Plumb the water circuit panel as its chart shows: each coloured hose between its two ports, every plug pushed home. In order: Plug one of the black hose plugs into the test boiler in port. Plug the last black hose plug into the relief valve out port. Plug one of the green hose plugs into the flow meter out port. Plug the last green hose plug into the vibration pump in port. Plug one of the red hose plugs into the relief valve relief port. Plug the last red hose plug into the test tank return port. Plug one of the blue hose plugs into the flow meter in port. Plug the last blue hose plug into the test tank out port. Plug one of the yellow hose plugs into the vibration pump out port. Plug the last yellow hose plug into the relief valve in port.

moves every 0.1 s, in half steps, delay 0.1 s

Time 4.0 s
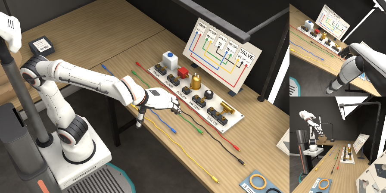C550 R505770452500600501582500558136t521485675i530648677m506649678r482650673l460647646e389723472

hold
B500497500
B501489500
B502478500
B504467501
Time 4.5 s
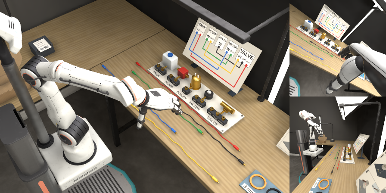C550 R508770449500600500582500558136t521485675i530648677m506649678r482650673l460647646e392723469

B505456501
B505449500
B505443500
B506439501
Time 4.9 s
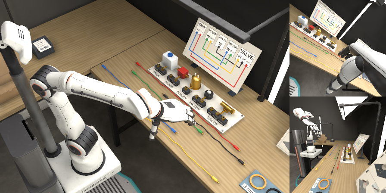C550 R522770432500600500582500558136t521485675i530648677m506649678r482650673l460647646e407723452

B507436501
B506436501
B506437501
B506439501
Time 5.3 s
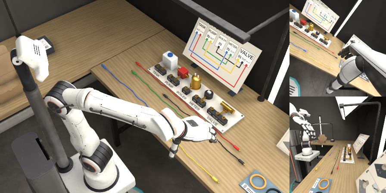C550 R539770414500600501581500558136t521485675i530648677m506649678r482650673l460647646e421723436

B506444501
B505451501
B504461500
B503471500
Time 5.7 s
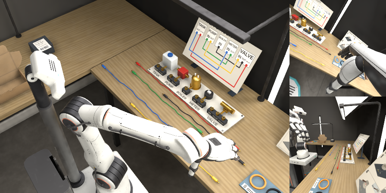C550 R556770394499600501581500558136t521484675i530648677m506649678r482650673l460647646e440723414

B502481500
B500492500
hold
hold
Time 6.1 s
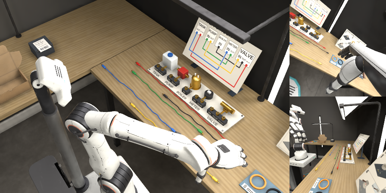C550 R559770391500600501581500558136t521484675i530648677m506649678r482650673l460647646e443723410

hold
hold
Rm500499500
Ri498500500m500483501r500491501l500499501
Ri495500500m500439481r500454496l502475509
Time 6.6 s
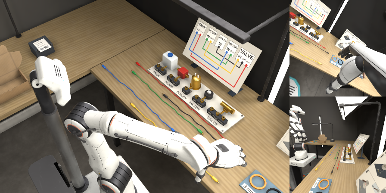C550 R559770391500600501581500558136t521485675i530648677m506648678r482649673l460647646e443723410

Ri493500499m502420447r502415462l507431500
Ri494500499m503442438r503427433l510414462
Rm502478457r503465432l506444435
Rr501494463l502484445
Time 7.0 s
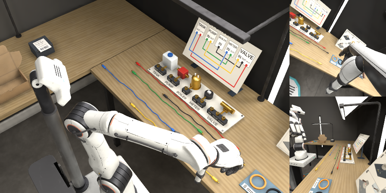C550 R559770391500600500581500558099t521484675i522648676m508562615r485558607l470554610e443723411

Rm501499492r501499489l501500479
Rm501500494r500500497l501500497
Rr500500498l501500497
Rl500501496
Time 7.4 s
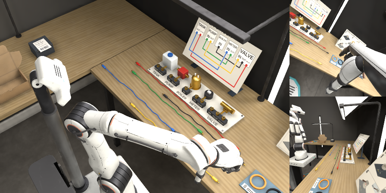C550 R559770391500600501581500558099t521484675i521648676m509562606r486557595l470555588e443723410

hold
hold
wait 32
R504500514500496500500t500502501i500491502
R508500533500492500500t500507501i500485502
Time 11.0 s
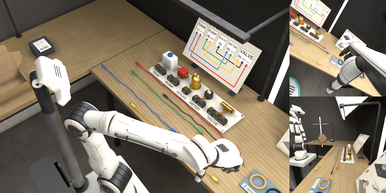C550 R559770391500600501581500559099t521484675i521648676m509561606r486557594l469555585e443723410

R513500560502488499500t500512501i500483501
R520500586502484496500t500513501i500487500
R524500605502482496500i500488500
R526500615505482497500i500487500
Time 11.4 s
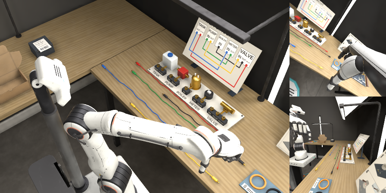C550 R562770406500600501575499567074t522499679i522627678m509561606r486557594l469555585e442722406

R528502623509484495500t500504498i500487498
R529502625510486494500t500509499i500488490
R529500625511488495500t500511500i501487482
R527500622514492496500t500513500i502489482
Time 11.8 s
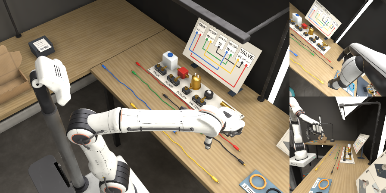C550 R567771430501600504567496574059t522505676i522610674m509561606r486557594l469555585e446722402

R527500622516496495500t500512499i502490490
R528500619516498495500t500511495i502490497
R528502619517500497500t500510489i501495500
R529502621518502499500t501511481i500495500
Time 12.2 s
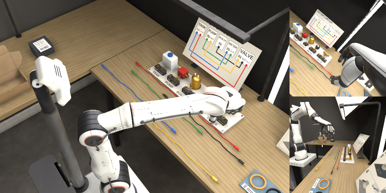C550 R573771458502599512563490577036t522521675i524595657m509561606r486557594l469555585e454720400

R526500620520504497500t501511484i500495500
R523502619521506499500t501509491
R505512612520508502500t501508497
R482526602519508505500t501506499
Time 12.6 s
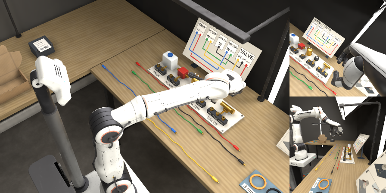C550 R578772488500597524566482573017t523536655i525589657m509561606r486557594l469555585e466720403

R449540585517508508500t501505500
R425554574516508511500
R415560568514506512500t500504500
R414560566511506514500t501502498i501496498m500500499r500500499l501500499
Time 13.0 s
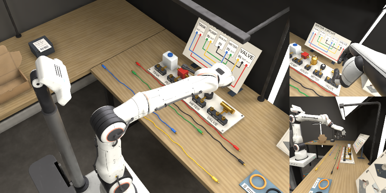C550 R566782507494594534571480567011t524542655i525588657m509561606r486557594l469555585e463720402

R415560568509504515500t500501500i500500499m499501500r501500500
R415560568509502515500t500501500i500501500r500500501
R417562564507500515500r500500501
R417566564504498514500
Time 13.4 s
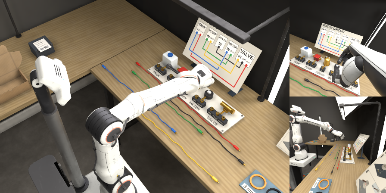C550 R546796523484591539575485564009t524545655i525588656m508562605r486557594l470555584e463720402

R420572565500498516500
R428580558498498515500
R447590544495500515500
R466596528492502514500
